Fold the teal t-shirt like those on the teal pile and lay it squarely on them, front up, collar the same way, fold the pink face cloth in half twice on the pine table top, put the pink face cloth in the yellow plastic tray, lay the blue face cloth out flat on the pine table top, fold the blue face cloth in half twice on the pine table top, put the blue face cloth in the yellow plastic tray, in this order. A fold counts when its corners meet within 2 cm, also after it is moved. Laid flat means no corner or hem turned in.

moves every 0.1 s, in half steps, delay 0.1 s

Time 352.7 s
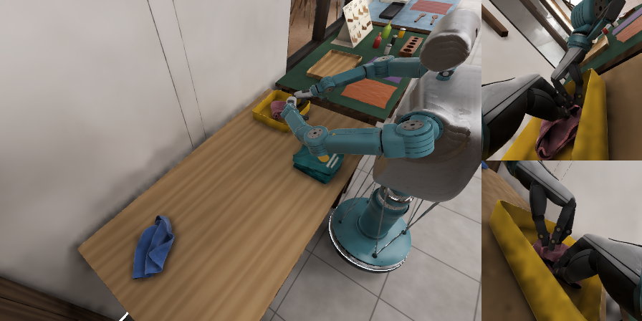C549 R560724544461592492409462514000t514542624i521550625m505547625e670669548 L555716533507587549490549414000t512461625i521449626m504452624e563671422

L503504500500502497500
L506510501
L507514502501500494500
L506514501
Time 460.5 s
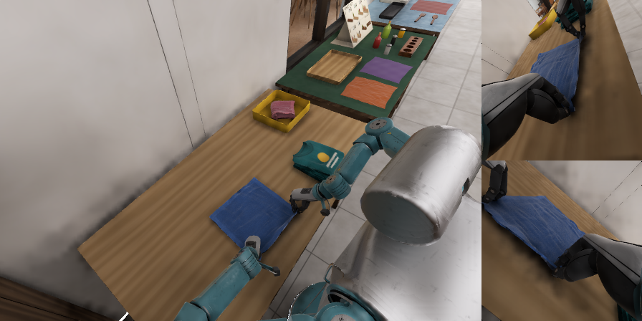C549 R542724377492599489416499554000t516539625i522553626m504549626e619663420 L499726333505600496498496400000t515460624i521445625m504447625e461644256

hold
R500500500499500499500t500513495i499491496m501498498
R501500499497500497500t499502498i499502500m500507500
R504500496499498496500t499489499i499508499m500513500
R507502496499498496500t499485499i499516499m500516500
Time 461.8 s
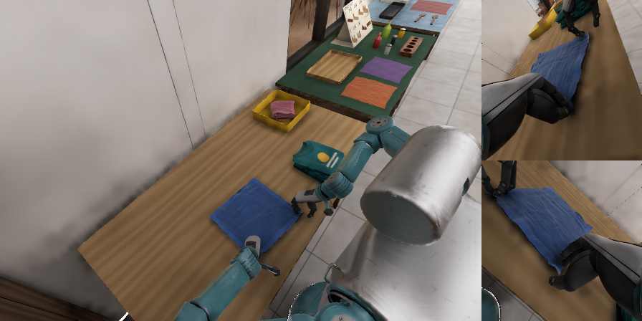C549 R548724374503599484416512553032t515523624i521570626m504570625e619662420 L499726333505600496498496400000t515460624i521445625m504447625e461644256

R511496500
R503488506499500496500
R497480511499502496500
R495472514500504497500
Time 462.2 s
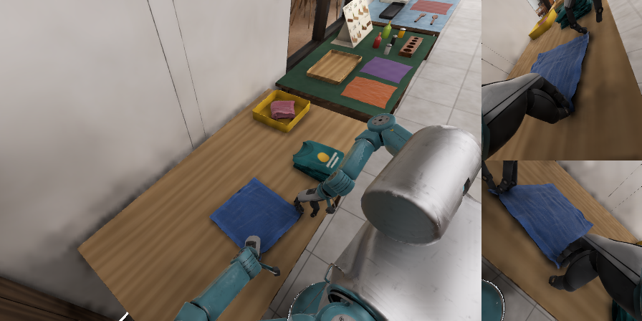C549 R551722374507598482417516553032t515523624i521570626m504570625e619659421 L499726333505600496498496400000t515460624i521445625m504447625e461644256

R489464520501504499500
R485462521501504499500
R489476514
hold
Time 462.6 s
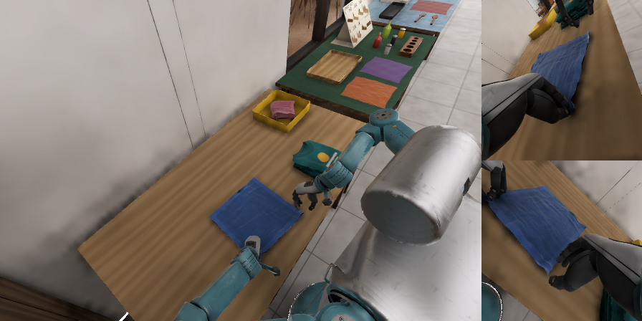C549 R548715378508598483419516556032t515523624i521570626m504570625e619655422 L499726333505600496498496400000t515460624i521445625m504447625e461644256

hold
R500500500
R497500503
R485494516503502500500 L499494499499498499500
R472490529506504503500 L499484499497498497500e500494492
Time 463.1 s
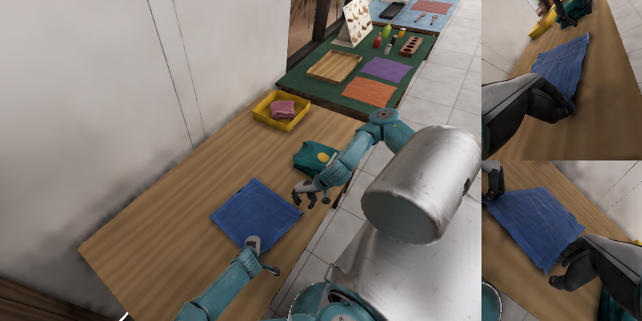C549 R548714379508598483419516556032t515523624i521570626m504570625e619654422 L499726333505600496499496400000t515460624i521445625m504447625e461644256

R464488535506504503500e484484502 L497476500497496497500e500496489
R460488536506504503500 L497474503499494499500t500502500i500498500m500497500e501496490
R455488538507504504500 L494472506500490500500
R454490539507504504500 L487472507499488501500i500499500
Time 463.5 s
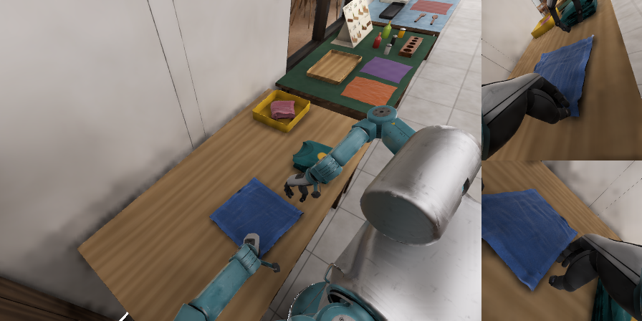C549 R540712386506599487420513559032t515523624i521570626m504570625e616651422 L498721333507600495502495400002t515461624i521444625m504445625e461643254

R450490541507506504500 L480470512499484501500
R446490542504506504500 L473468519500478503500
R444490543504504504500 L466468523500474503500
R446492542504504504500e470490496 L466470523500474503500
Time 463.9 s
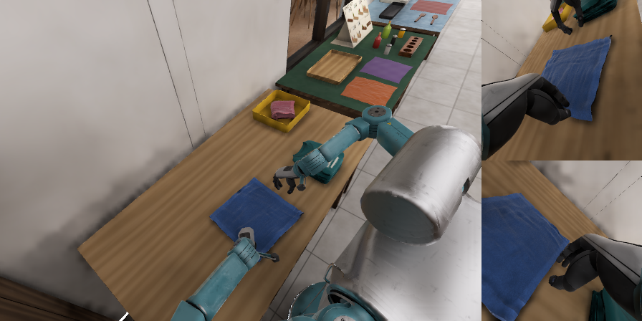C549 R528710395503600491422508562032t515523624i521570626m504570625e610650422 L493715336506600496516495401004t515462624i521444625m504443625e461640254

R467496526 L478482515500484503500
R489498509 L492494506
R499498501501500501500 L500500500500498500500
hold
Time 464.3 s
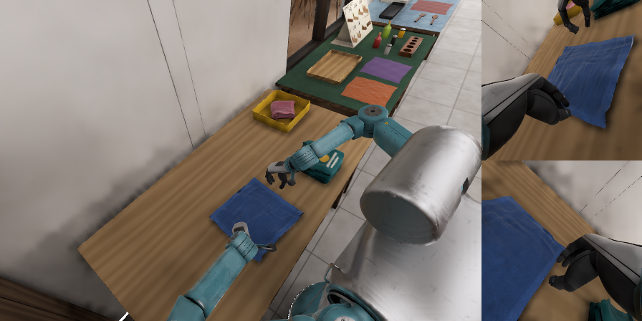C549 R522709400501600492423506564032t515523624i521570626m504570625e606649421 L489711339505600496526495404004t515462624i521444625m504443625e461639255

L500500500
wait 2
R501502499
R503502497
hold
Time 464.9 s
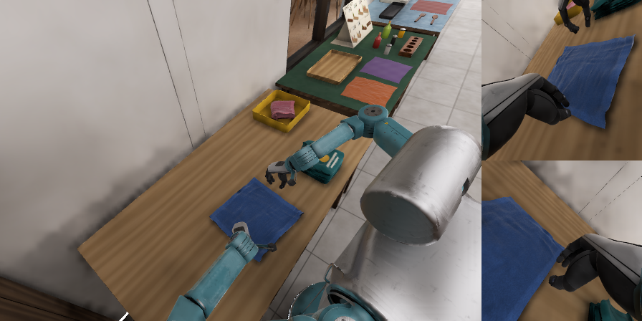C549 R522709400501600493423505564032t515523624i521570626m504570625e606649421 L489711339506600496526495404004t515462624i521444625m504443625e461639255

hold
hold
R485500513501500499500 L474496530499490501500t500507500i500493500m500494500
R468500525 L446490559499480504500t500513500i500488500m500488500e497488550
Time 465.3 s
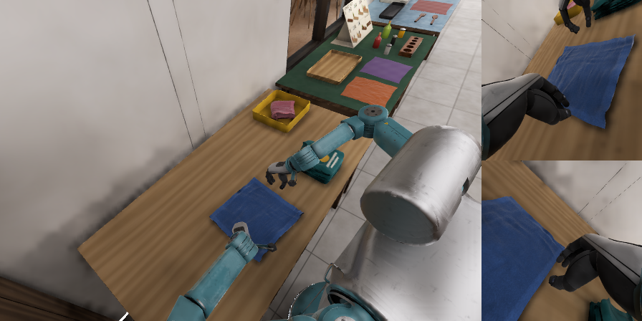C549 R522709400501600493423505564032t515523624i521570626m504570625e606649421 L489711339506600496527495404004t515463624i521444625m504443625e461639255

R459500528503500500500 L436490569499478504500t500513500i500488500m500488500e498486557
R464500526 L440492565500478503500e500490552
R466500523503500500500 L446494559501480504500e501496548
R465500525503500500500 L449496556501480504500e504498548
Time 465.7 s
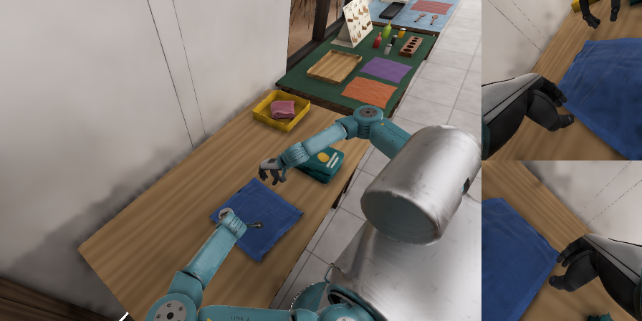C549 R515709406502600494423505564032t515523624i521570626m504570625e601649420 L476709353504600496542495410030t515476624i521431625m504431625e460636267

R466498523 L454498550501482504500
R469500523504498501500 L460500545501484504500
R471504522 L464502540501486504500
R472506520 L467504537503486503500
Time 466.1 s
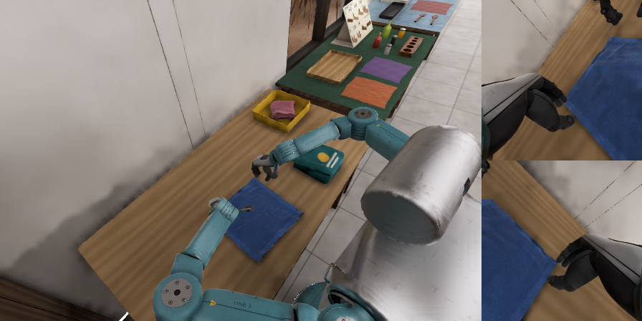C549 R508709411502600497423503563032t515523624i521570626m504570625e596649418 L466709364502600497554496416031t515476624i521431625m504430625e461637276

R472508520501500501500 L468508533503486503500
R473512519504500501500 L469512532503488503500
R475516520504500501500 L474516530501490501500e508508532
R476520519503498503500 L476518527501490501500e509508534
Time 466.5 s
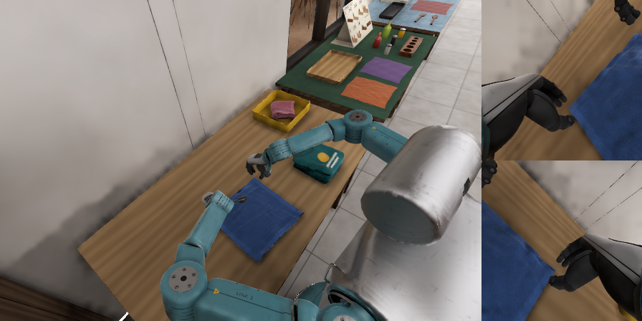C549 R502711415501600498422502563032t515523624i521570626m504570625e592650416 L460711371501600498562498421031t515476624i521431625m504430625e463639283

R476522519 L481520523503492503500
R479520516503498503500 L486522517503494503500
R487514507 L492516509
R494504503
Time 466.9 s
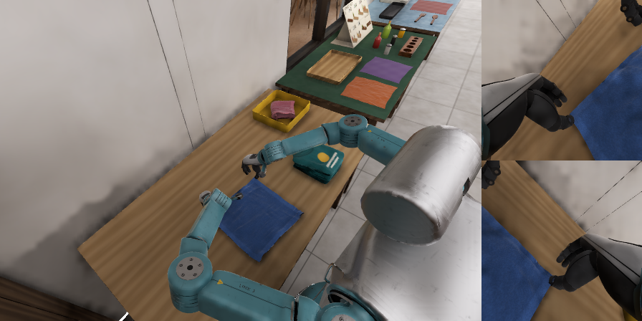C549 R497715419500600500422500562032t515523624i521570626m504570625e588653414 L456715376500600500566500425031t515476624i521431625m504430625e464641289

L500500500
hold
hold
hold
R501510499 L500512500500498500500
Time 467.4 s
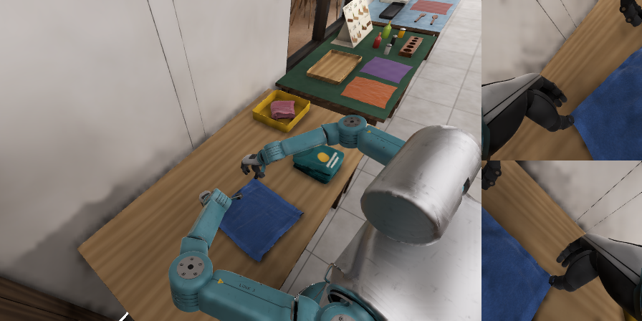C549 R497716419500600500422500562032t515523624i521570626m504570625e588653414 L456716376500600500566500425031t515476624i521431625m504430625e465642289

R503522497 L501522501500496500500
R503528497 L501528501
R501528499 L501526501500496500500
R501526499e497506497 L501526501
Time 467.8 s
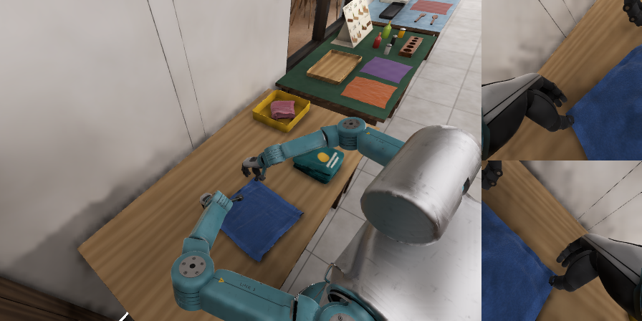C549 R497720419500600500422500562032t515523624i521570626m504570625e588655413 L456720376500600500567500426031t515476624i521431625m504430625e465644290

R503526497 L503526503500498500500
R501526499 L501526501500498500500
R501526499500502500500 L501524501500496500500
R501516499 L500514500
